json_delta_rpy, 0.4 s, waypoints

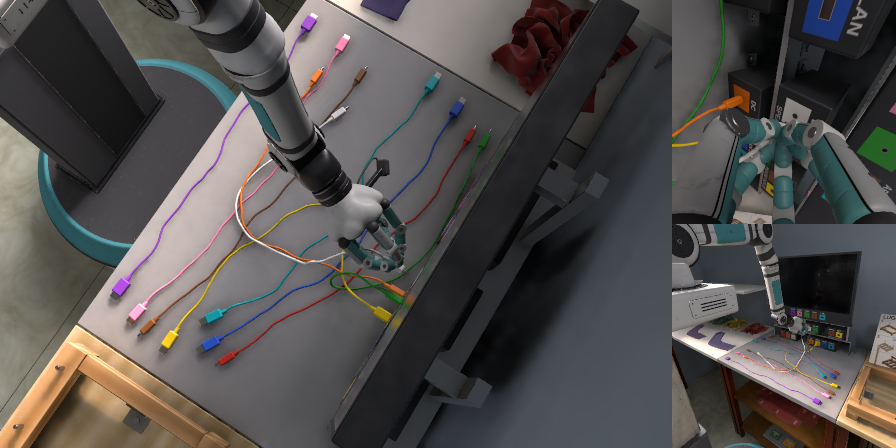R 729 -26 142, 83 -19 -52, 27 -68 69, 5, tips 0 -18 144, 4 -6 143, 7 5 144, -4 3 143, -14 -1 146. Base. Camera 748 -245 1274, -11 19 -98, 85 53 1

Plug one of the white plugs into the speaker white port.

{"arm": {"position": {"x": 15.5, "y": 0.7, "z": 1.7}, "rotation": {"roll": -0.4, "pitch": 1.2, "yaw": 1.7}, "grip": 0.00, "thumb": {"thumb_x": 0.0, "thumb_y": 10.9, "thumb_z": -6.0}, "index": {"index_x": -12.0, "index_y": 8.8, "index_z": -9.3}, "middle": {"middle_x": -11.2, "middle_y": -10.5, "middle_z": -10.0}, "ring": {"ring_x": 8.5, "ring_y": -10.2, "ring_z": -9.4}, "little": {"little_x": 22.0, "little_y": 0.1, "little_z": -13.0}}, "base": {"forward": 0.1, "left": 0.0, "turn_left": 0.0}}
